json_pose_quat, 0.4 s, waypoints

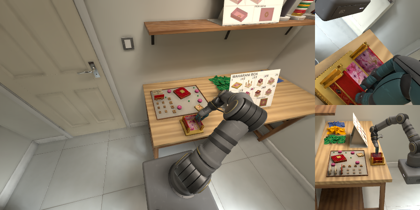R 344 -236 71, -2 3 -100, -1 100 3, 0, tips 13 33 104, 17 45 106, 3 46 105. Base. Camera 16 140 681, 65 -15 -75, -23 -97 0
{"arm": {"position": [0.344, -0.236, 0.071], "rotation": [0.010, 0.003, -1.000, -0.013], "gripper": 0.000, "thumb": [0.013, 0.033, 0.104], "index": [0.017, 0.045, 0.106], "middle": [0.003, 0.046, 0.105]}, "base": [0.000, 0.000, 0.000]}

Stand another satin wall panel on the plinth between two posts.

{"arm": {"position": [0.344, -0.237, 0.068], "rotation": [0.010, 0.003, -1.000, -0.012], "thumb": [0.015, 0.044, 0.100], "index": [0.017, 0.039, 0.103], "middle": [0.003, 0.043, 0.103]}}
